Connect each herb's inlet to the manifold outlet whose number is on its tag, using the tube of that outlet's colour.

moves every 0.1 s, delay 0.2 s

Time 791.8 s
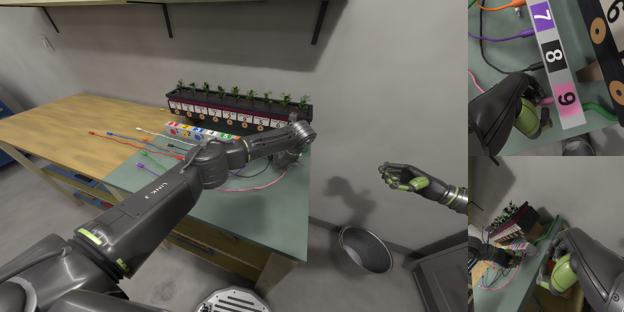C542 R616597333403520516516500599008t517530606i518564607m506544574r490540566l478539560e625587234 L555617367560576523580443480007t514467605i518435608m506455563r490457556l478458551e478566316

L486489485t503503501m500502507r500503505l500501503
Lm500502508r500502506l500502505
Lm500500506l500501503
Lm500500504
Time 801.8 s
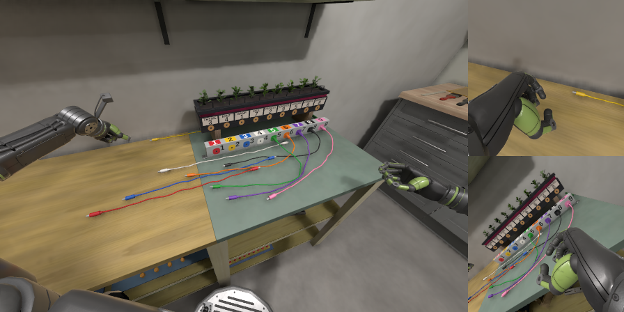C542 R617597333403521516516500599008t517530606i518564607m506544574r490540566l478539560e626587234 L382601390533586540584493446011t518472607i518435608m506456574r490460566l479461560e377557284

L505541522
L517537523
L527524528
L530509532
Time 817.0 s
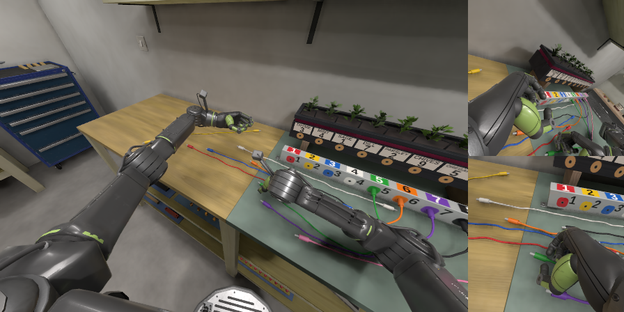C542 R527620340463589525572510569008t517530606i518564607m506544574r490540566l478539560e593598278 L513584379572521434432500426009t518470607i518437607m506456574r490460566l479461560e440576321

R502515504
R501513500500499500500
R501509498
R501506498
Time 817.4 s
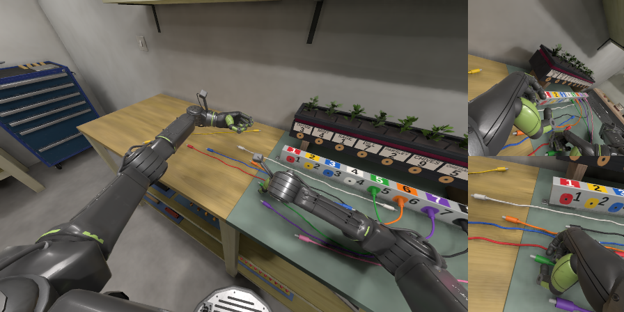C542 R528626343463589525571510570008t517530606i518564607m506544574r490540566l478539560e593599276 L513584379572521434432500426009t518470607i518437607m506456574r490460566l479461560e440575321

Ri500501501
hold
hold
Rt500501500i499501502
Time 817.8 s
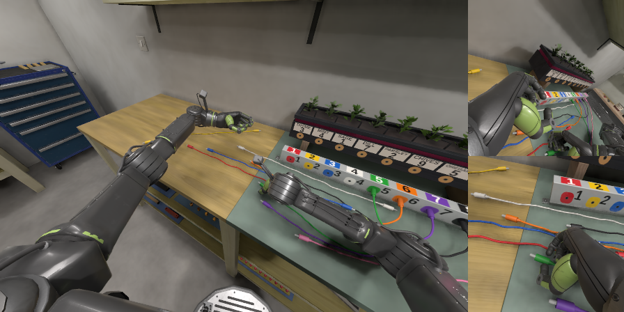C542 R529626343463589526571509570008t517530606i518563607m506544574r490540566l478539560e594600276 L513584379572521434432500426009t518470607i518437607m506456574r490460566l479461560e440575321

R500503498t500505500i500497502
R499502498i500497501
Ri500496501
R499503498499500501500t500502500i500495500
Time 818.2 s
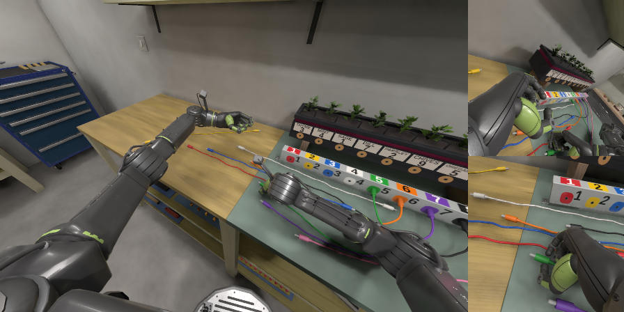C542 R529626343464589526571509570004t517534607i518562608m506544574r490540566l478539560e594600276 L513584379572521434432500426009t518470607i518437607m506456574r490460566l479461560e440575321

R498502498t500499499i500498499
R498501497t501503497i501495497m500500498r500500498l501500498 L499499498
Rt501507496i501491496m500500497r500500497
Rt501509496i501491496m500500497l501500497
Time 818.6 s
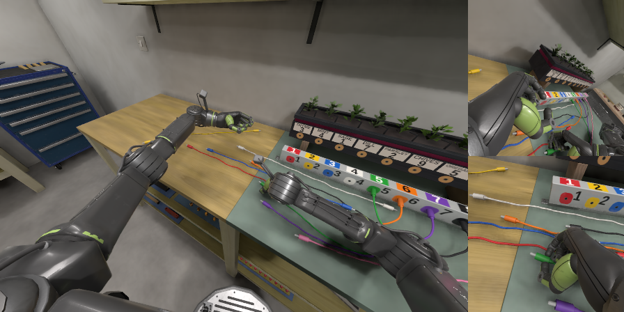C542 R529626343463589526571509570003t518534606i518560607m506544574r490540566l478539559e593600276 L513584379572521434432500426009t518470607i518437607m506456574r490460566l479461560e440576321

R499500498m500500497r500500497
Rm500500497r500500497l501500498
Rm500500497r500500497l501500498
R499493498t501510495i502490495m500500497r500500497l500500498
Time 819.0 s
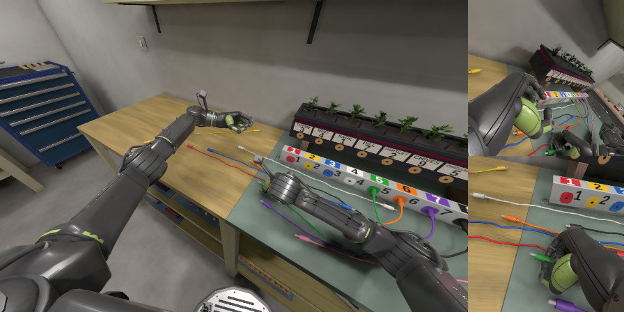C542 R529626343463589525571510570001t518536606i518559607m506544570r490540562l479539556e593600276 L513584378572521434432500426009t518470607i518437607m506456574r490460566l479461560e440576321

R499482498i502489495m500500497l500500498
R500468499500501501500m500500497r500501497l500500498e499486512
R500457499499503501500m500500497l500501498e496481517
R505452499499507503500m500500497r500501498l500501498e495482516
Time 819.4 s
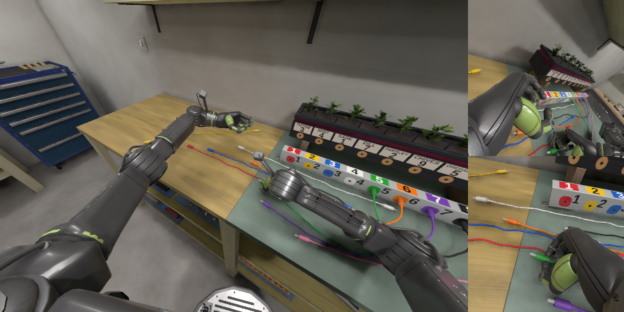C542 R528618342462589525572510569001t518536606i518559608m506544566r490540559l479539554e593597278 L513584378572521434432500426009t518470607i518437607m506456574r490460566l479461560e440576321

R512452498499511504500m500501498r500501498e499481513
R524459497499514505500e512472508 L507499495
R534467496499514505500m500501499r499501499l500501499e527464500 L517498491e501502499
R542475494498514505500e535463490 L530499487e503504499
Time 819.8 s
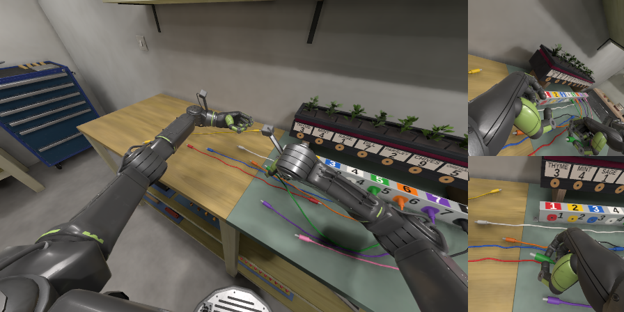C542 R534599342462587530580516557001t518536606i518559608m506545563r490541557l479540552e595587284 L514583378572521434432500426009t518470607i518437607m506456574r490460566l479461560e440576320

R546481493498514506500e538465482 L540498483
R548486492499514506500r500502499e538467475 L546499480
R548489491499514506500e536471470 L547499479
R547492490498514505500e529482470 L546500480
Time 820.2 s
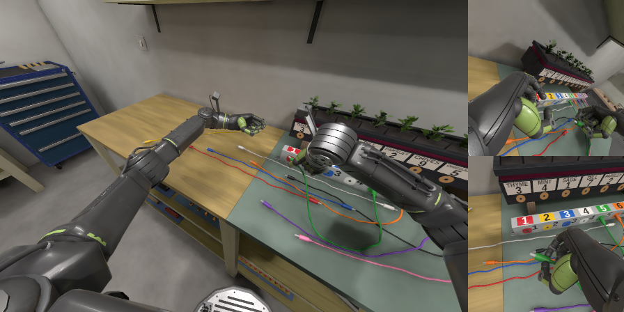C542 R553590340461585536589524539001t518536606i518559608m506545563r490542556l478541551e611571277 L530583372572521434432500427009t518470607i518437607m506456574r490460566l479461560e442578320

R547493489498514505500 L547498480
R547495488498514505500 L547498480
R547496487499514505500 L547499480
R546496487499514505500 L546499480
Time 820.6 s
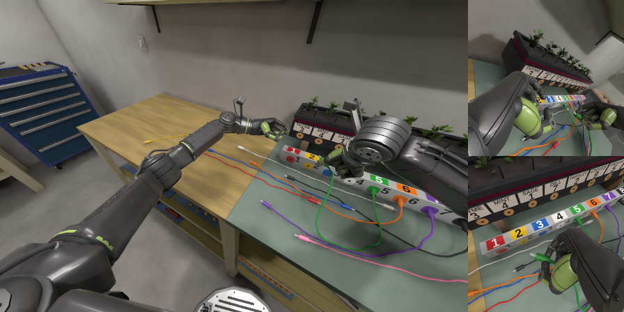C542 R574588336463583542593532519001t518536606i518559608m506545563r490543556l478541551e622566263 L551584364572521433432500427009t518470607i518437607m506456574r490460566l479461560e452580320

R545497486498514505500 L545499480
R545497486498514505500 L545498480e534493495
R545498485499514505500 L545498480e535487495
R545498485499514505500 L545498481e537483493
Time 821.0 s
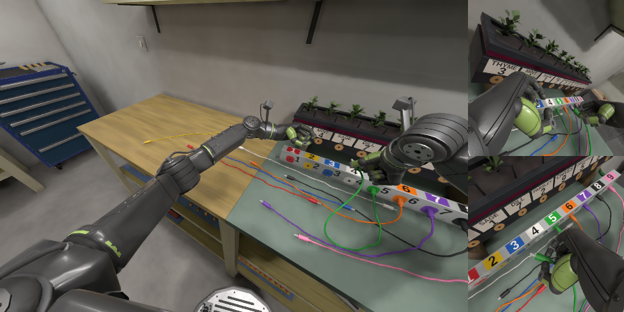C542 R595587331465581548591540498001t518536606i518559608m506545563r490543556l478541551e628565249 L571584355572521433432500427009t518470607i518437607m506456574r490460566l479461560e465579318

R545498484499514505500 L542499482e539483490
R545499485499514505500 L534499485e536487487
R545499485499514504500 L524498488
R544500485498514504500 L513499493
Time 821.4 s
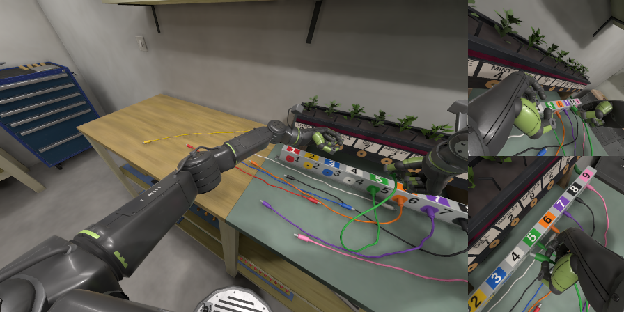C542 R615587325470579554585548478001t518536606i518559608m506545563r490543556l478541551e631562236 L590584348572521434432500427009t518470607i518437607m506456574r490460566l479461560e480572314

R544501486498514505500 L504499497
R544502486499514505500
R545504486499514505500
R542509489499510504500
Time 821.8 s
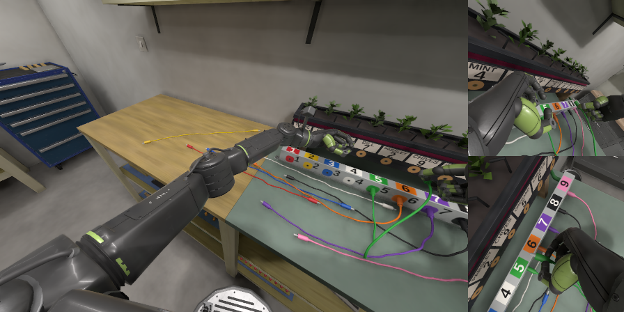C542 R636588319475578558574553460001t518536606i518559608m506545563r490543556l478541551e632560228 L594584347572521434432500426009t518470607i518437607m506456574r490460566l479461560e485571312

R538515493500506501500 L498499498
R528519498500503500500
R517518502
R507513503500500499500
